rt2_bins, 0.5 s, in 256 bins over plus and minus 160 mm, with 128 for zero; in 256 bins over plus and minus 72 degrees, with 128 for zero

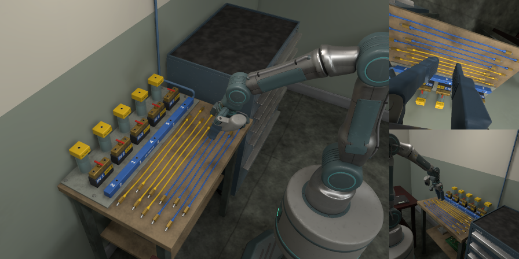R 473 55 186, 30 -2 -95, 5 100 0, 34. Base. Camera 175 866 1051, 30 -65 -70, -90 -44 3

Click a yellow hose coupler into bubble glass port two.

0 128 128 104 128 128 128 159 128 128 128
